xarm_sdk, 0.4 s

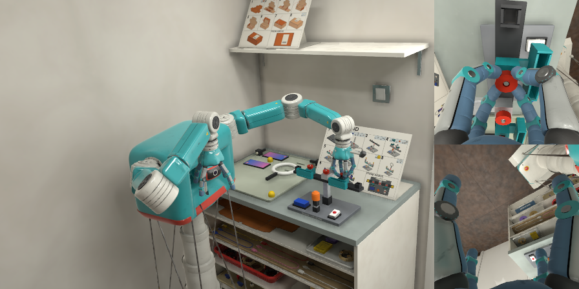R 285 -210 358, 0 0 -100, 0 100 0, 126, tips 0 -73 123, 72 0 123, 0 72 123, -72 0 123. L 543 355 183, 0 0 -100, 52 -85 0, 22, tips 0 17 122, 17 0 123, 0 -18 122, -18 0 123. Base. Camera 1040 -1264 961, -53 78 -34, 84 53 -11
right.set_servo_cartesian([285.1, -209.6, 358.5, -180.0, -0.1, 180.0])
right.set_gripper_position(850)
right.move_thumb(0.0, -72.6, 123.2)
right.move_index(72.4, 0.0, 123.3)
right.move_middle(0.0, 72.4, 123.3)
right.move_ring(-72.4, 0.0, 123.3)
left.set_servo_cartesian([542.7, 355.2, 183.3, -179.9, -0.2, 31.6])
left.set_gripper_position(146)
left.move_thumb(0.0, 16.8, 122.4)
left.move_index(17.5, 0.0, 122.8)
left.move_middle(0.0, -18.3, 122.2)
left.move_ring(-17.5, 0.0, 122.5)
base.move(0.0, 0.0, 0.0)

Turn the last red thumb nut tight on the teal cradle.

right.set_servo_cartesian([285.0, -209.6, 358.4, -180.0, -0.1, 180.0])
left.set_servo_cartesian([542.4, 355.9, 183.2, -180.1, -0.2, -20.5])
left.set_gripper_position(45)
left.move_thumb(0.0, 4.6, 116.2)
left.move_index(-2.0, 0.0, 112.4)
left.move_middle(0.0, 0.9, 112.0)
left.move_ring(1.4, 0.0, 112.3)
base.move(-0.1, 0.0, 0.0)
